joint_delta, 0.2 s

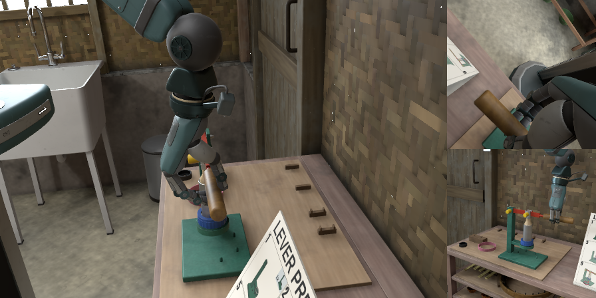R joints 17 41 87 61 143, 591 -154 242, 45 24 -86, -83 -24 -50, 20, tips 15 29 125, 23 63 125, 6 64 125. Torso joints 750. Base. Camera 721 -727 584, -16 89 -42, 99 15 -7

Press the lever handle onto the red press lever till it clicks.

R492497505506519485t503530489i499486495m499485493 B500500500
